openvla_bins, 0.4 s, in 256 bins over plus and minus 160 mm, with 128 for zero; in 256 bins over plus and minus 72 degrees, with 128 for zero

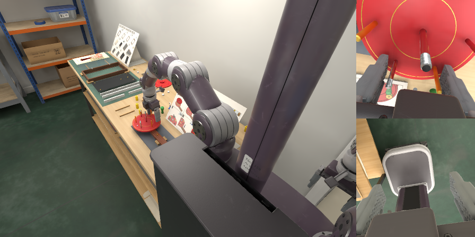R 497 253 642, 0 77 63, 59 51 -62, 94. L -140 -16 1110, 6 74 67, -61 -51 60, 76. Base. Camera 755, 0 -77 -64

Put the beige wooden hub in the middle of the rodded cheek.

128 128 128 128 128 128 255 133 82 81 128 133 133 207 128 128 128
